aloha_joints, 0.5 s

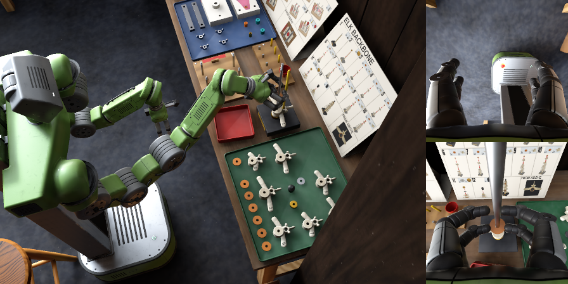R joints -22 42 48 40 11 -95 136, 782 3 990, 80 -1 -60, 0 -100 1, 15, tips 18 -18 129, 18 13 128, -18 20 131, -18 -19 130. L joints -3 -63 96 84 112 157 -155, 342 184 715, 0 0 -100, 0 -100 0, 126, tips 18 74 147, 18 -74 147, -18 -74 147, -18 74 147. Torso joints 477. Base. Camera 401 -746 2196, 7 47 -88, 96 -28 -7
[-0.051, -1.101, 1.670, 1.460, 1.960, 2.739, -2.702, 1.00, 0.018, 0.074, 0.147, 0.018, -0.074, 0.147, -0.018, -0.074, 0.147, -0.018, 0.074, 0.147, -0.383, 0.740, 0.835, 0.690, 0.186, -1.660, 2.367, 0.12, 0.018, -0.018, 0.129, 0.018, 0.013, 0.128, -0.018, 0.020, 0.131, -0.018, -0.019, 0.130, 0.477, 0.000, 0.000, 0.000]

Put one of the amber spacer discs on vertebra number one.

[-0.051, -1.101, 1.669, 1.460, 1.960, 2.739, -2.701, 1.00, 0.018, 0.074, 0.147, 0.018, -0.074, 0.147, -0.018, -0.074, 0.147, -0.018, 0.074, 0.147, -0.383, 0.593, 0.813, 0.756, 0.127, -1.534, 2.349, 0.12, 0.018, -0.019, 0.129, 0.018, 0.014, 0.129, -0.018, 0.015, 0.129, -0.018, -0.016, 0.129, 0.477, 0.000, 0.000, 0.000]
